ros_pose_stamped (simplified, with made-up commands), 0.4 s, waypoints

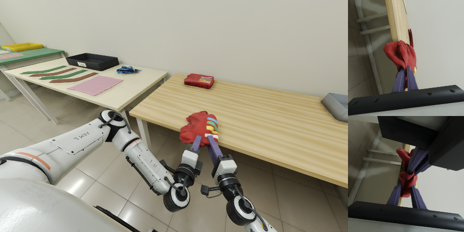R 529 24 7, 87 50 -5, 4 3 100, 29. L 504 72 19, 99 0 -15, 15 0 99, 8. Base. Head 24 40. Camera 148 35 448, 70 31 -64, 41 -91 0
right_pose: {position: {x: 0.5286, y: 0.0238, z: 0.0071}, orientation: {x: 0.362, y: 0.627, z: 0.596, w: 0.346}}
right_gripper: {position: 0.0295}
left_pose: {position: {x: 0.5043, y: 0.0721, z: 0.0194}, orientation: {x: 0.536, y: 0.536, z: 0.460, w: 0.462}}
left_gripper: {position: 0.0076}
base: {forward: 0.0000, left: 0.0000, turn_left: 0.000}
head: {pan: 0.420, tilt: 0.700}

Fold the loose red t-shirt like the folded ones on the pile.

right_pose: {position: {x: 0.5286, y: 0.0238, z: 0.0073}, orientation: {x: 0.363, y: 0.628, z: 0.596, w: 0.345}}
right_gripper: {position: 0.0251}
left_pose: {position: {x: 0.5043, y: 0.0720, z: 0.0195}, orientation: {x: 0.536, y: 0.535, z: 0.461, w: 0.462}}
left_gripper: {position: 0.0053}
base: {forward: 0.0001, left: 0.0000, turn_left: 0.000}
